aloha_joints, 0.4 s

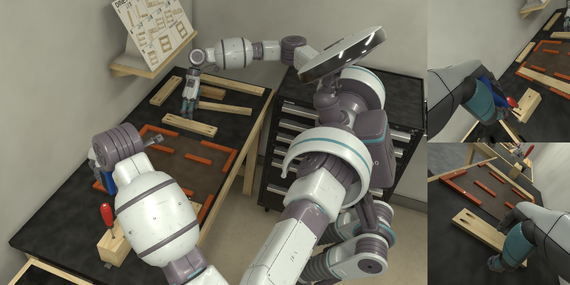R joints 103 55 -83 85 117 -71 -73, 735 -289 68, 0 -1 -100, -8 100 -1, 69, tips 21 14 153, 30 103 155, 6 103 155. L joints 64 83 -3 112 96 -86 4, 576 485 404, 0 0 -100, -92 39 0, 36, tips 22 -30 153, 29 -86 155, 6 -86 154. Torso joints 443. Base. Camera 74 999 1154, 29 -69 -66, -91 -41 3
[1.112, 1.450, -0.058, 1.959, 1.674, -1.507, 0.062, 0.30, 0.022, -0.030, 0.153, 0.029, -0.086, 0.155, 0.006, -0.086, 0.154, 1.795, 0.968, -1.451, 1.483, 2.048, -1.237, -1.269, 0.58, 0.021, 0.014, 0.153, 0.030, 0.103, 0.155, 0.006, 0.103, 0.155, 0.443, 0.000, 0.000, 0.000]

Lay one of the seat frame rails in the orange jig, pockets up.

[1.116, 1.448, -0.061, 1.960, 1.672, -1.509, 0.064, 0.17, 0.025, -0.064, 0.142, 0.029, -0.063, 0.148, 0.006, -0.074, 0.151, 1.816, 0.955, -1.462, 1.546, 2.030, -1.181, -1.151, 0.58, 0.022, 0.014, 0.153, 0.030, 0.103, 0.155, 0.006, 0.103, 0.154, 0.444, 0.000, 0.000, 0.000]
